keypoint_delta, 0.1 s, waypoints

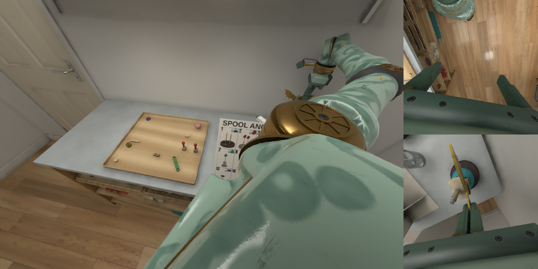R 496 363 564, 1 100 -1, 44 1 90, 2. L -396 223 -123, 0 100 0, -57 0 -82, 110. Base. Head -55 48. Camera 599, 0 74 67, 100 0 0

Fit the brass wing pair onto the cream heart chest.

R499508500502501505498501496 L500501500500499500500499500 B499500500 E501500
